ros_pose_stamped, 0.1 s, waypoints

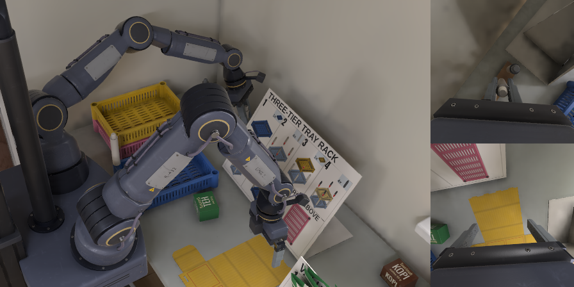R 418 -327 107, 0 0 -100, -15 -99 0, 110. L 694 128 96, 18 -29 -94, -86 -52 0, 22. Base. Camera -212 -965 1238, 43 61 -67, 83 -55 4
right_pose: {position: {x: 0.4179, y: -0.3273, z: 0.1068}, orientation: {x: 0.997, y: -0.077, z: -0.001, w: 0.001}}
right_gripper: {position: 0.1100}
left_pose: {position: {x: 0.6938, y: 0.1282, z: 0.0959}, orientation: {x: 0.858, y: -0.483, z: 0.151, w: 0.086}}
left_gripper: {position: 0.0216}
base: {forward: 0.0000, left: 0.0000, turn_left: 0.000}

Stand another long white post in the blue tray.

right_pose: {position: {x: 0.4183, y: -0.3272, z: 0.1066}, orientation: {x: 0.997, y: -0.077, z: -0.001, w: 0.001}}
left_pose: {position: {x: 0.6937, y: 0.1280, z: 0.1019}, orientation: {x: 0.858, y: -0.483, z: 0.151, w: 0.085}}
left_gripper: {position: 0.0002}
base: {forward: 0.0008, left: -0.0002, turn_left: -0.001}
